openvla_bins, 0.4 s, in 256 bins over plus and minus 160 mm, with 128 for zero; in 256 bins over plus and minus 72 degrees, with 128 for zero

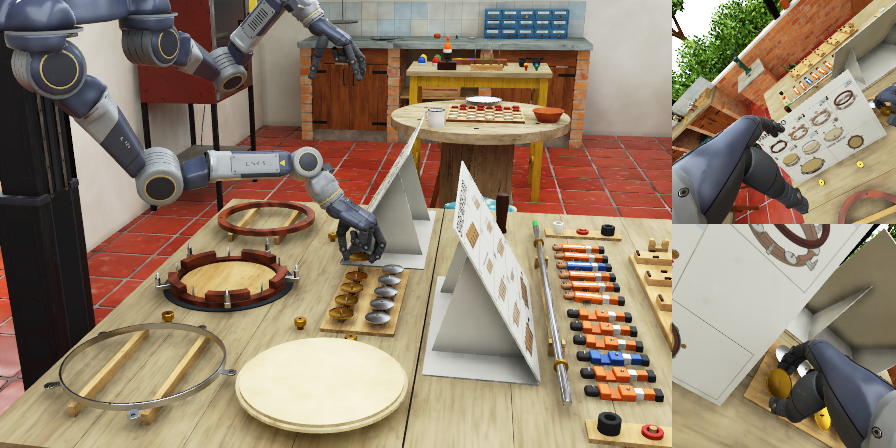R 52 68 1635, 2 95 32, 98 4 -18, 41, tips 15 18 124, 24 75 125, 6 74 125, -10 40 61, -21 40 55. L -1 -363 1820, 1 94 33, -98 -6 18, 96, tips 15 12 123, 24 -105 124, 6 -106 125, -10 -40 66, -21 -39 60. Base. Camera 654, -1 -94 -33

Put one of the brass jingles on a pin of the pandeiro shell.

94 104 123 128 114 124 69 128 128 128 128 128 128 128 128 128 128 128 126 127 128 126 128 128 128 128 128 128 255 128 128 128 128 128 128 128 128 128 128 128 128 128 128 128 128 128 128
